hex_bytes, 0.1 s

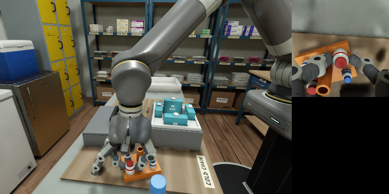R -38 363 330, -2 100 -2, -100 -2 8, 27, tips 0 -26 175, 30 96 176, 0 25 178, -30 95 176. Base. Camera 418, 1 39 92, 100 -2 0

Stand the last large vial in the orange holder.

800800800800800800CAE8007C7802800800800800835805800800800800800800
